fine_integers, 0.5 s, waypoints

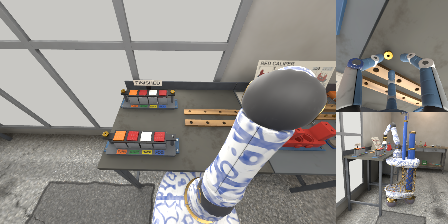R 337 -253 911, -1 0 -100, -5 100 0, 44, tips 0 -30 147, 26 15 147, -26 15 146. Base. Head 0 50. Camera 17 151 1441, 64 0 -77, 0 -100 0
33650,-25305,91144,832,-31337,-57,4409,0,-3005,14673,2607,1490,14660,-2618,1476,14622,0,0,0,24,8742

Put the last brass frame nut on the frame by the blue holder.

33222,-26512,90164,1513,-31314,-22,4366,0,-3040,14607,2579,1491,14675,-2571,1516,14622,-12,-21,-2,26,8742
